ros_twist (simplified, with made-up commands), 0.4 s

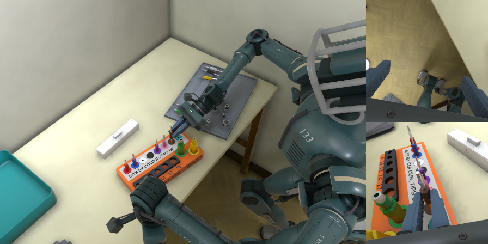R 519 -117 82, 65 57 -50, 66 -75 0, 13. L 490 351 251, 0 0 -100, 26 -97 0, 110. Base. Camera 384 666 1060, 8 -65 -76, -99 -13 1

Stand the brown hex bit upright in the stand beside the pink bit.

right_twist: {linear: {x: 0.001, y: 0.000, z: -0.023}, angular: {x: 0.00, y: 0.00, z: 0.00}}
right_gripper: {position: 0.001}
left_twist: {linear: {x: 0.000, y: 0.000, z: 0.000}, angular: {x: 0.00, y: 0.00, z: 0.00}}
left_gripper: {position: 0.110}
cmd_vel: {linear: {x: 0.000, y: 0.000}, angular: {z: 0.000}}
